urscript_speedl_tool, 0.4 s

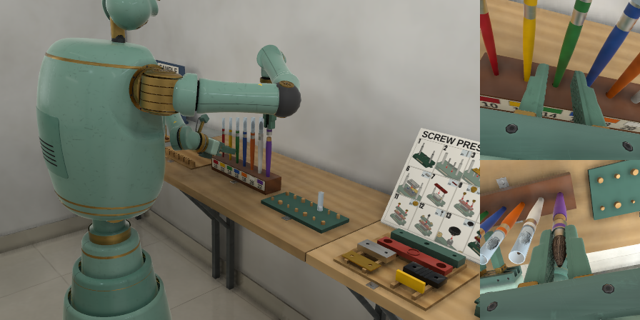R 100 415 1546, 0 100 0, 62 0 -78, 13. L -33 540 1658, 73 37 58, 62 0 -78, 26. Base. Camera 647, 0 33 94, 100 -1 0

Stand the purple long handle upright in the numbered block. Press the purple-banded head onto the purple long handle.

speedl(in_tool([0.000, -0.001, 0.015, 0.00, 0.00, 0.00]), a=5) # right
rq_move(255) # right
speedl(in_tool([0.000, 0.000, 0.000, 0.00, 0.00, 0.00]), a=5) # left
rq_move(195) # left
set_base([0.000, 0.000, 0.000])
